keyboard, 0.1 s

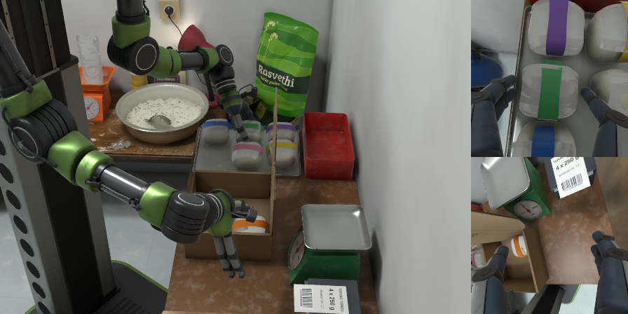R 16 911 932, 41 88 24, -20 35 -91, 126, tips 0 -75 146, 12 74 147, -12 74 147. L 39 1052 1562, 42 91 1, -3 2 -100, 99, tips 0 58 146, 12 -58 147, -12 -58 146. Base. Camera 1098, 0 60 80, 100 0 0

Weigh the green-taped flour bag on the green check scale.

-
